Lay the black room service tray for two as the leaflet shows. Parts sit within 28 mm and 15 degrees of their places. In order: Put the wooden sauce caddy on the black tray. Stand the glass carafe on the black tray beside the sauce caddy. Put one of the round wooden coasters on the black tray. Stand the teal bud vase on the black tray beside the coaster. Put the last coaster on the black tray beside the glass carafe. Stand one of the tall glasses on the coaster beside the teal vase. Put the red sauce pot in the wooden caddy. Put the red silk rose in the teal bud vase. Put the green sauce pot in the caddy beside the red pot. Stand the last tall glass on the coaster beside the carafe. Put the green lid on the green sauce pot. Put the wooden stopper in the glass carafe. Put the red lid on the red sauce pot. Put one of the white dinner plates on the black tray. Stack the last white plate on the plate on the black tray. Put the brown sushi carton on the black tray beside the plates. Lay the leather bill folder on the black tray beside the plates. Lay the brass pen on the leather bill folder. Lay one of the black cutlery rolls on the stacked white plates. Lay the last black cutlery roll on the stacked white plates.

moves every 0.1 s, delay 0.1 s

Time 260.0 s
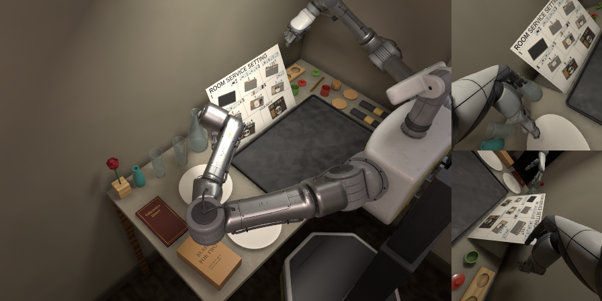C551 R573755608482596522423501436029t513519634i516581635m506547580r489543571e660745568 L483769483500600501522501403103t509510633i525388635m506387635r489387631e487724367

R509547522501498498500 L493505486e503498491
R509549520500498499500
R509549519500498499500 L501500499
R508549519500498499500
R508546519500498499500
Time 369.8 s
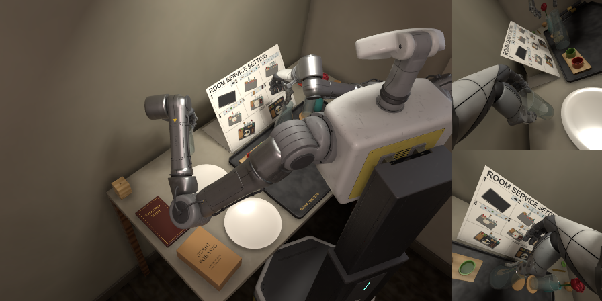C551 R554758533500600500447500585054t513515634i525586635m507586635r489587632e646751522 L466767494499600499452499412044t513483634i525423635m507423636r489430632e473756401

R530514548501502500500 L549477520501496500500t501481497e504507528
R529519547501502500500 L549476520500495500500t501481497e505507533
R529521546501502500500 L548477519500495499500t501481497e505504536
R529521546501502501500 L548476519500495499500t501481497e502499536
R529521545500503501500e524502495 L549477519500495500500t501481497e494490534
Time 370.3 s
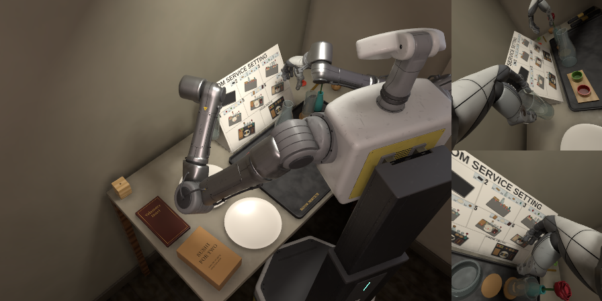C551 R569766558501600500450500586054t513515634i525586635m507586635r489587632e664749523 L491755505499600500460499408044t513483634i525423635m507423636r489430632e475758417

R529521546e519501495 L549477519501495500500t501481497e495488539
R528522546501502500500e517498498 L548478519501496500500t501481497e494485541
R528522546501502500500 L549477520500496499500t501481497e496483545
R528521546501502500500 L548477520500495499500t501481497e496477547
R528521546501502501500 L549477519501495499500t501481497e499474549
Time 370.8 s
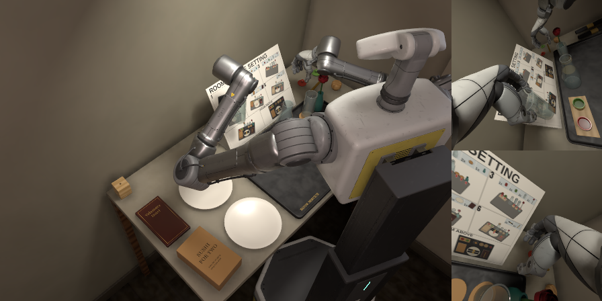C551 R583778582501600499453501588054t513515634i525586635m507586635r489587632e673748523 L516744515499600499468499405044t513483634i525423635m507423636r489430632e472749439

R528521546501502501500 L549477519501495500500t501481497e500470550
R528521545501502500500 L548477519500495500500t501481497e502465552
R528521546501502500500 L548478519500495499500t501481497e508465552
R527521545501503500500 L548479519501496499500t501481497e513464550
R527521545 L550483520501496499500t501481497e516463548
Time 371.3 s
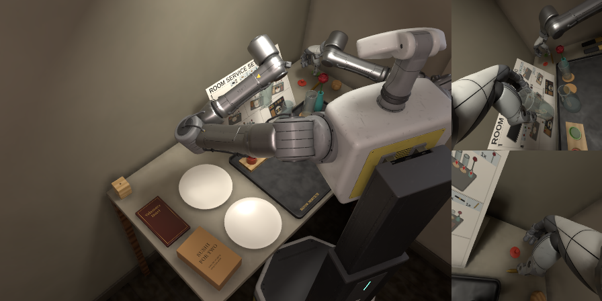C551 R598789607500600499456501590054t513515634i525586635m507586635r489587632e674744525 L541733526499600499477499403044t513483634i525423635m507423636r489430632e475731466

R526520543502502500500 L551488520500495499500t501481497e521465546
R524520539 L550498520500495499500t501481497e526471541
R520517533501502500500 L548509519501495499500t501481497e531487533
R515515526 L540525516501496499500t501481497e530507520
R510513519 L529539510501497499500t501481497
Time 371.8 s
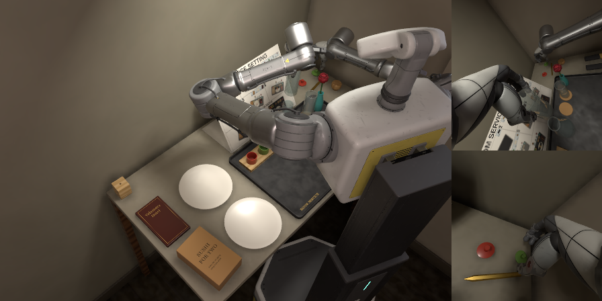C551 R610800628500600499459501591054t513515634i525586635m507586635r489587632e666739531 L567733537499600500486499401043t513483634i525423635m507423636r489430632e489721485

R505509510 L518549506500498499500t501481497
R501504502 L512553504t501481497
L510555503501499499500t501481497
L508556502t501481497
L505554500t501481497
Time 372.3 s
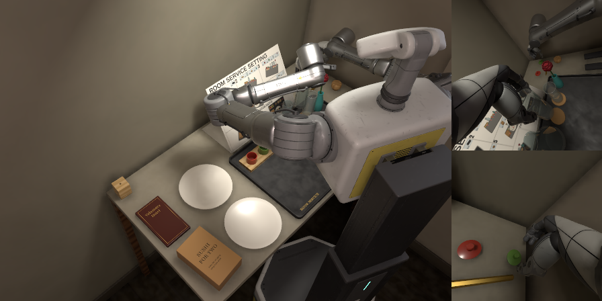C551 R613803633500600500459500591054t513515634i525586635m507586635r489587632e663738532 L576759540499600500489500401044t513483634i525423635m507423636r489430632e496736481

L500551499500500500500t501481497
L498545498t501481497
L498538498t501481497
L499529498t501481497
R500498498 L499522498t501481497
